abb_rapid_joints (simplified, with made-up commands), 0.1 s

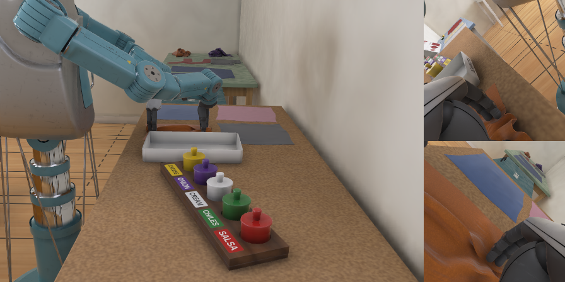R joints 59 -1 -56 49 67 -60 -46, 535 60 15, 0 0 -100, 20 98 0, 38, tips 15 17 124, 21 67 125, 4 73 125. L joints 64 44 -89 107 90 -49 -50, 353 95 15, 0 -1 -100, 20 98 -1, 38, tips 15 -24 124, 20 -72 125, 4 -82 125. Torso joints 358. Base. Camera 228 -1358 458, 22 92 -32, 97 -22 3
T_ROB_R: MoveAbsJ [58.9,-1.4,-56.3,48.8,67.4,-59.5,-46.2], v10, fine, tool0;
T_ROB_R: g_MoveTo 37.9;
T_ROB_R: Set_thumb [15.1,17.0,124.2];
T_ROB_R: Set_index [20.7,67.3,124.6];
T_ROB_R: Set_middle [4.0,72.6,124.9];
T_ROB_L: MoveAbsJ [64.0,44.0,-89.3,106.5,90.3,-48.7,-49.5], v10, fine, tool0;
T_ROB_L: g_MoveTo 37.9;
T_ROB_L: Set_thumb [15.3,-23.9,123.8];
T_ROB_L: Set_index [20.4,-71.6,124.7];
T_ROB_L: Set_middle [4.0,-81.8,125.1];
Set_torso [357.7];
Set_base [0.0,0.0,0.0];

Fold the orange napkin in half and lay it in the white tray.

T_ROB_R: MoveAbsJ [58.8,-1.4,-56.3,48.5,67.5,-59.4,-46.5], v30, fine, tool0;
T_ROB_R: g_MoveTo 36.0;
T_ROB_R: Set_thumb [15.0,17.7,124.3];
T_ROB_R: Set_index [20.4,67.7,124.6];
T_ROB_R: Set_middle [4.1,70.5,124.8];
T_ROB_L: MoveAbsJ [64.0,43.9,-89.4,106.3,90.2,-48.8,-49.6], v30, fine, tool0;
T_ROB_L: g_MoveTo 38.7;
T_ROB_L: Set_thumb [15.2,-21.1,124.7];
T_ROB_L: Set_index [21.4,-71.6,125.7];
T_ROB_L: Set_middle [4.0,-79.0,125.1];
Set_base [0.0,-0.2,0.0];
